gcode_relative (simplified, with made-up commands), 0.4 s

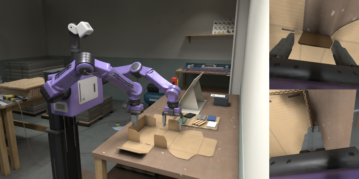R 450 1 71, 0 0 -100, -100 3 0, 2. L 642 130 42, 0 0 -100, 100 -4 0, 94. Base. Camera 972 -1110 574, -41 88 -23, 91 42 -1

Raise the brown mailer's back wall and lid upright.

T1 G91 G1 X0.0 Y0.0 Z0.0 A0.0 B0.0 C0.0 S3.2
T2 G91 G1 X-11.5 Y3.1 Z5.5
